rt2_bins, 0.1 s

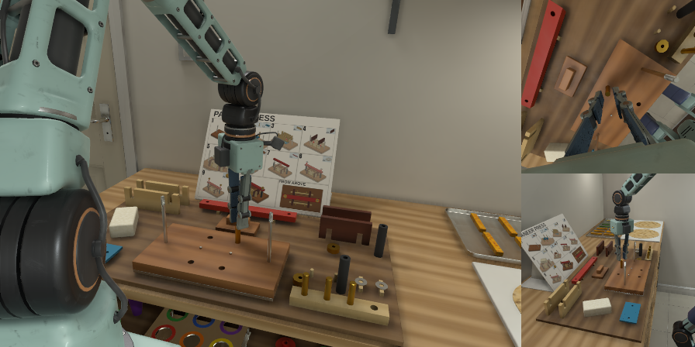R 481 -43 109, 0 1 -100, -71 -70 -1, 24. Base. Camera -159 -254 466, 91 23 -35, 26 -97 3

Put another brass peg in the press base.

0 128 116 134 128 128 128 211 128 128 128
